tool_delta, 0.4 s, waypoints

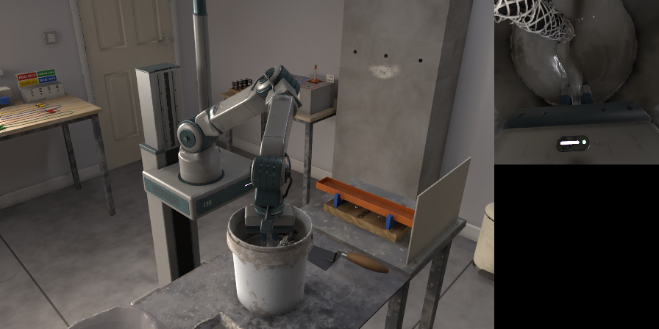R 42 624 842, 1 99 11, -100 1 2, 11. Base. Camera 1567, -1 42 91, 100 2 0

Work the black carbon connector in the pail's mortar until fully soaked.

R498500514500499500489 B500500500
